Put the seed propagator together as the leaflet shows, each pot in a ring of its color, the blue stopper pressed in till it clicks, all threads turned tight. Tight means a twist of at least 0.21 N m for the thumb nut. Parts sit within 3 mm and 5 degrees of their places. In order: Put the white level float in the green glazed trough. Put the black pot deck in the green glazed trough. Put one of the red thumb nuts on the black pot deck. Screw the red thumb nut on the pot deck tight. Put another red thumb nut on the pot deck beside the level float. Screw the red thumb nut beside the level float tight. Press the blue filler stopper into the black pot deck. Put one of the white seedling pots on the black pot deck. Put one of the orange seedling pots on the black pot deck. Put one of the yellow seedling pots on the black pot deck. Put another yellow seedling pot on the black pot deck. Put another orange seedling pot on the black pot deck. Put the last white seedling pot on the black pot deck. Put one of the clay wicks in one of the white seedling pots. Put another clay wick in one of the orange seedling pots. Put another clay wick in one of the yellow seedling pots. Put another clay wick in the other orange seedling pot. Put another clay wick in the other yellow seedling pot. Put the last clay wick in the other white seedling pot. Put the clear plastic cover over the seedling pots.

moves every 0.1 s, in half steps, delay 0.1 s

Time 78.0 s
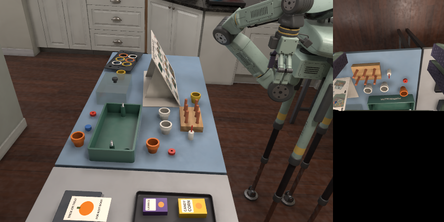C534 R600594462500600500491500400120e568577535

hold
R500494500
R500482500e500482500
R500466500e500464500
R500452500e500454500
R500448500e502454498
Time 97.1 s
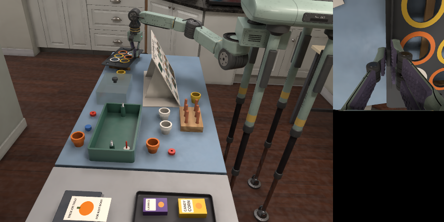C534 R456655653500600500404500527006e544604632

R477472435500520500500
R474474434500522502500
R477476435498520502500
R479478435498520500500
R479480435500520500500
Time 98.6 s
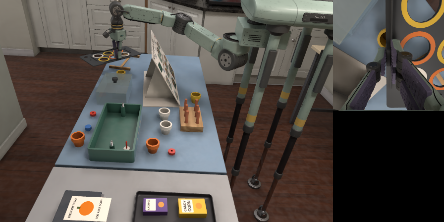C534 R437636597500600500438500579006e524592614

R484482432500522502500
R486484431500520500500
R488486429500520500500
R490486431500520502500
R491486426500520502500
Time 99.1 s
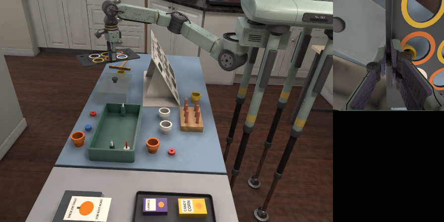C534 R434632580500600500454500589006e518590606

R492486428500520500500
R494490430500520500500
R495490427500522502500
R495490427502522502500
R497490427502520500500
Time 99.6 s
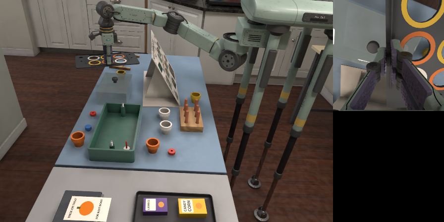C534 R432629560500600500473500596006e513588597

R498492429500520500500
R500492429500520502500
R499492427500520502500
R499492427500520500500
R498492429500522500500
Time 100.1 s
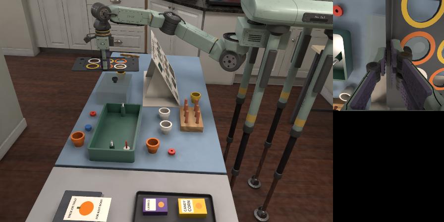C534 R432627540499600500492500600006e508586586

R498494429502520502500
R497496427502520502500
R498502429500520500500
R498508429500522500500
R499518433500520502500
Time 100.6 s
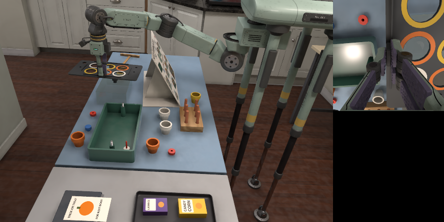C534 R431627520500600500513500599006e503585571

R500528439500518502500
R499540453500518500500
R499548464500518500500
R500552478500518500500
R502546487500516500500
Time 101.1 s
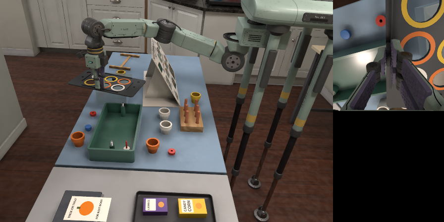C534 R431636506500600500531500595006e500589562

R501528496
R500508500502502500500
hold
hold
hold
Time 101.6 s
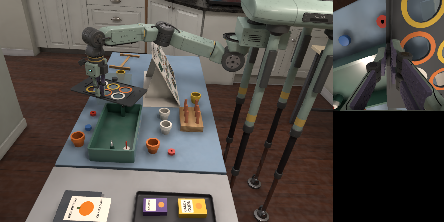C534 R431643504499600500538500592006e500592562

Re501490496
Re505478493
Re511466492
Re512460487
Re511462485
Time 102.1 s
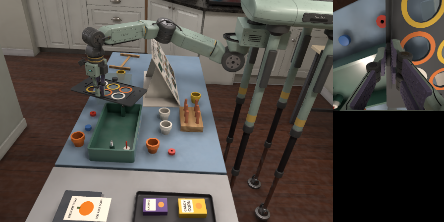C534 R431643504499600500538500592006e501588561

hold
hold
hold
hold
B499502500
B499505500
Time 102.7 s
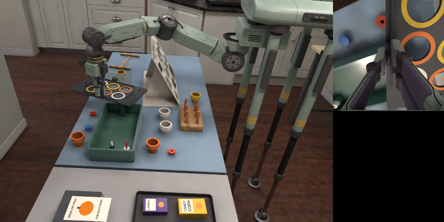C534 R431643504499600500538500592006e502583560

B500509501
B500512501
B499515501
B499517502
B499520502
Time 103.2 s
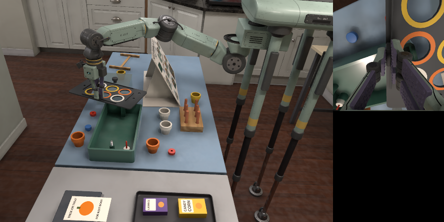C534 R430643497499600500538500592006e502583554

B499523502
B499526502
B499528502
B499531502
B499533503
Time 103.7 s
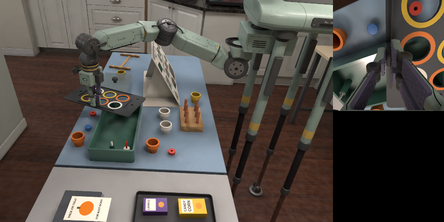C534 R430643482499600500537500593006e501583540

B499536503
B499538503
B498539503
B498539504
B498541504
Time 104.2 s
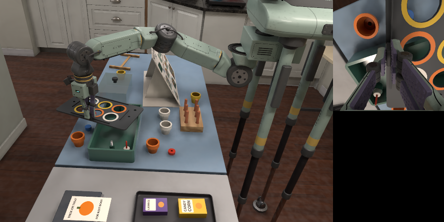C534 R429643459500600500536500593006e500583518

B498543504
B498544504
B499543504
B499544503
B498545503
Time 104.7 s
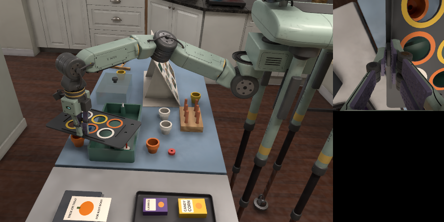C534 R429642432499600500535500594006e499583493

B498546504
R502498498 B498545504
B498545504
B498544504
B498543504
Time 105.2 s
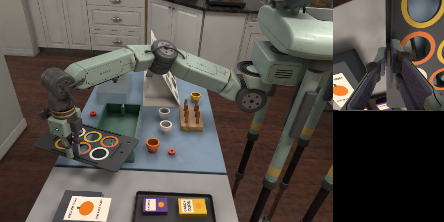C534 R429643404499600500533500594006e498583466

B498542503
B499541503
B499538503
B499537503
B498535503
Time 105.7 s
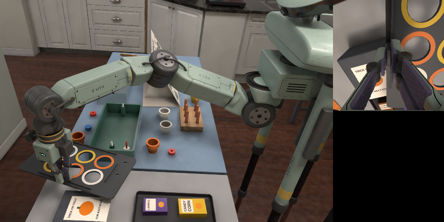C534 R429643380499600500532500595006e497583442

B498533503
B499531503
B499529503
B499526502
B499523502
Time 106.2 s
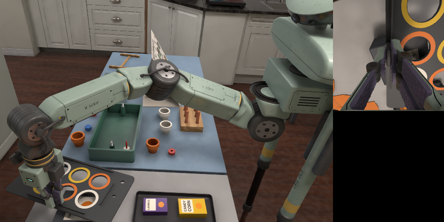C534 R430643360499600500531500595006e497583423

B499521501
B499518501
B500515501
B500511501
B500508501
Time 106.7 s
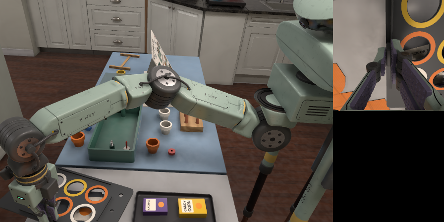C534 R430642349499600500531500595006e497583411

B500506501
hold
hold
hold
hold
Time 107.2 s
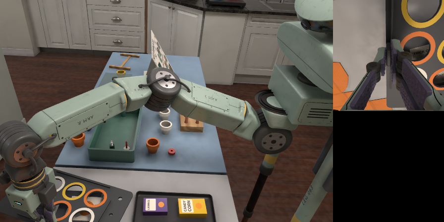C534 R430643347499600500531500595006e497583408

hold
R509498523502504500500
R517494545502510498500e506492552
R520492559500516498500e506502572
R523494563500520498500e505510576
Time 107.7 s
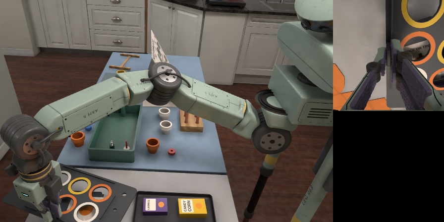C534 R433642353500600500536500593006e498582414

R523494565502522498500e513502573
R523492565502522498500e515502566
R523492565502522500500e518506568
R524494567502522500500
R523492565502522498500
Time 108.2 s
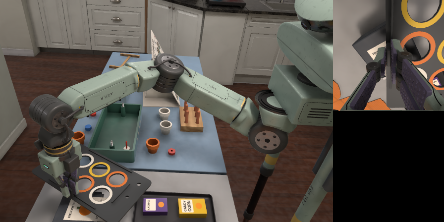C534 R439640371499600500554501584006e501583434

R523492565502522498500e524502556
R523494565502520498500e522516559
R523494565502520498500
R523492565502522498500
R523492565502522498500
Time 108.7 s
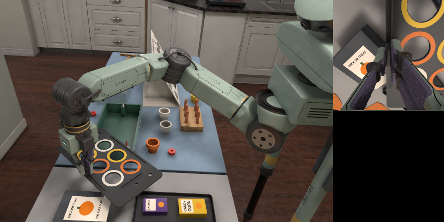C534 R445639388499600500570500571006e509584451

R523492565500522498500
R523494565500522500500
R523494565502522500500e532516549
R523492563502522498500e530524547
R523494565502522498500
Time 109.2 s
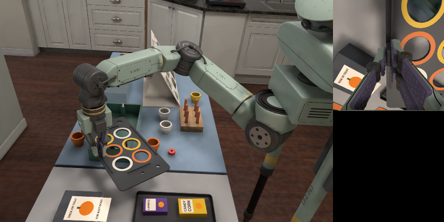C534 R452637406499600500584501555006e519583465

R523494565502522498500
R524492567502522498500
R523492563500520498500
R523494565500522498500
R523494565502522498500
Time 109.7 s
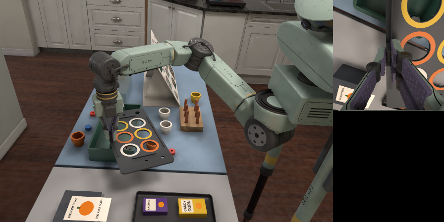C534 R458635424499600500593501536006e530583476

R524492567502522500500
R523492563500522500500
R523492563500522498500
R523492565502522498500
R524492567502522498500
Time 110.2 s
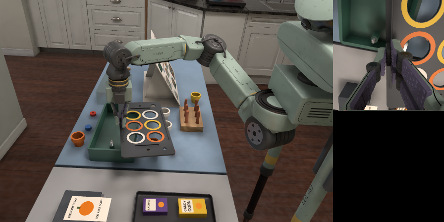C534 R464634442499600500599501515006e543581483

R523494563500520498500e538506519
R520494557500520500500
R518496549502518500500
R511496526
R504498507
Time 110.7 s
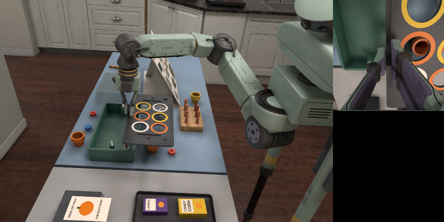C534 R470632457499600500600501497006e554582488

R500498500500500498500
hold
R500500500
hold
hold
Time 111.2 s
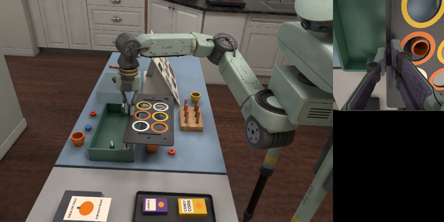C534 R470632457500600500600500497006e554581488

hold
R483502507500500498500
R462508516
R444514524
R431516530
R423518534
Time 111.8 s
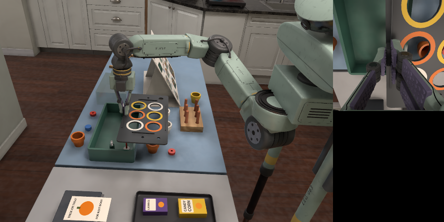C534 R463634460501600500600499497006e548583486

R419520535
R419518535
R425516532
R438514527
R453514520
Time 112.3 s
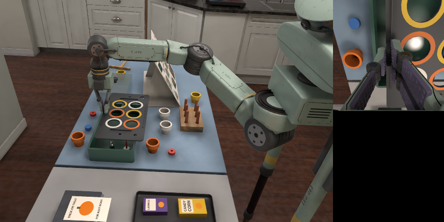C534 R441639469501600499600499498006e530589478

R474524511502500500500
R491534504501500496500
R500534500
R500528498
R500528500
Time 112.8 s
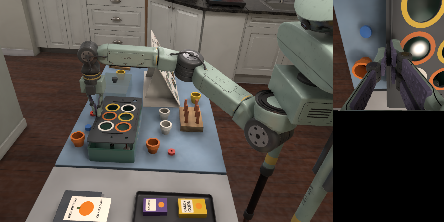C534 R435647472502600500600498498006e524594474

R500530500
R500528500
hold
hold
hold
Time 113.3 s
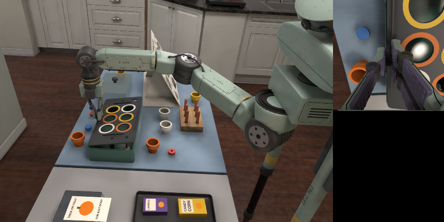C534 R435651472505600500600495498008e522596473

R502496502500500508500
R502480502
R500470502500500508500
R500464502
R505458497
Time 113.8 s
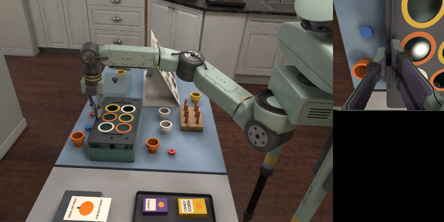C534 R435646472500600500600500498007e525594475

R514456491
R537458482
R562464473
R579472466
R592480459
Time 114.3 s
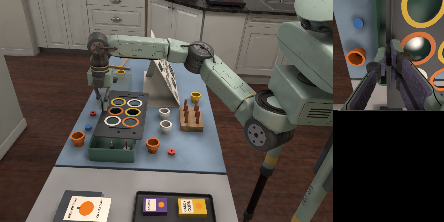C534 R445636467499600500600501498006e532587479

R594484459e570486533
R592486459
R573490467
R556494474
R530496486499500496500
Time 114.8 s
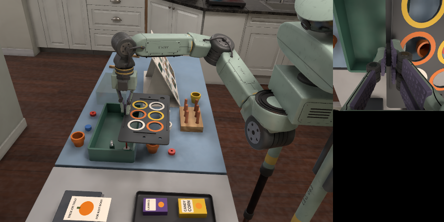C534 R469632457499600500600501498006e553581488

R509498494
hold
R500500500
hold
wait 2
R475504509
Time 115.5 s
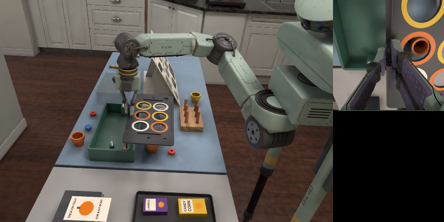C534 R470632456500600500600500497006e554581488

R449512521
R422520530
R409524537
R400526541
R402526538
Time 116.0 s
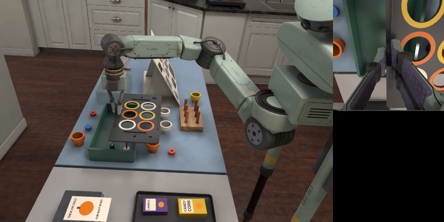C534 R455636462501600499600499498006e541585483

R417520531
R434518526
R464526515502500500500
R489536504502500498500
R498536500
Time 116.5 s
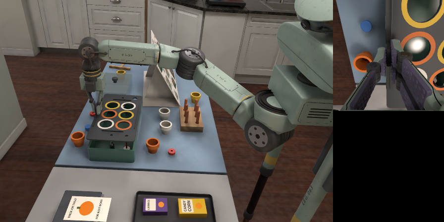C534 R435643470502600500600498498006e524592474

R500528500
R502526500
R502528500
R500518500
hold
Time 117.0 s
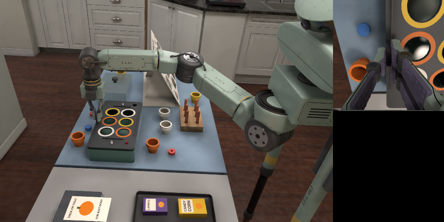C534 R435652470502600500600498498006e524596475

R500498500
hold
R500500500500500500513
hold
hold
hold
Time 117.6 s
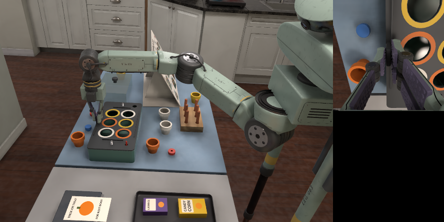C534 R435652470501600500600499498011e524596475

hold
hold
R500498500
R500480500498500502500
R500458500499498504522
R495450497500488502500
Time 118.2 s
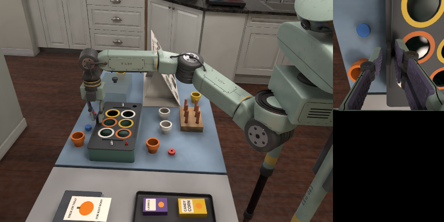C534 R435651470501600500600499498020e524595475

R488454492500472500500
R481470488500448500500
R476486484500430500500
R472498483500422500500
R472504483500420500500
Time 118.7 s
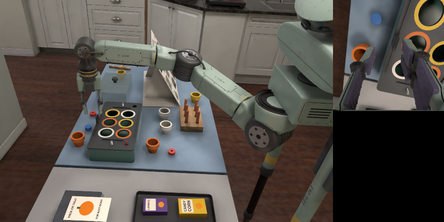C534 R431641468500600500594500533042e521592471

R473508485500420500500
R474510485500420500500
R474514485500420502500
R477518486500422502500
R483524489500420502500
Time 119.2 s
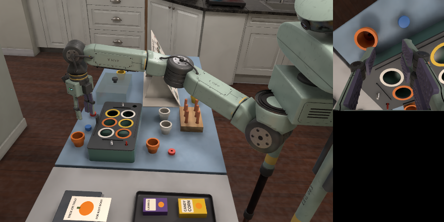C534 R424643463501600499546500589042e513595464

R491526494502428500500
R496516499502456500500
R498504498500484500500
R500500500
hold
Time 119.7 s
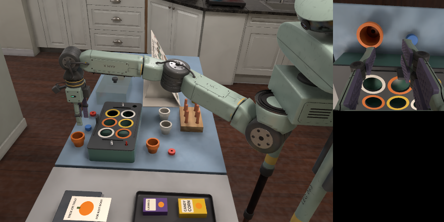C534 R421648462501600500498500600042e511598461

hold
B500496500
B500489500
B501481500
B501475500
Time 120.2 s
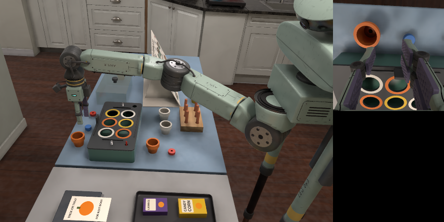C534 R421648465501600500498500600042e511598463

B501469500
B501465500
B501463500
B501461500
B501461500
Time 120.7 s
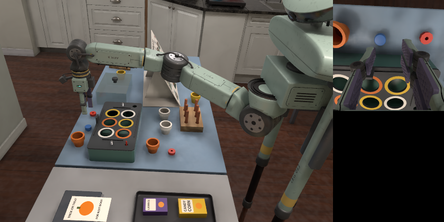C534 R421648483501600500498500600042e511598480

B501464500
B501466500
B501472500
B501477500
B500484500
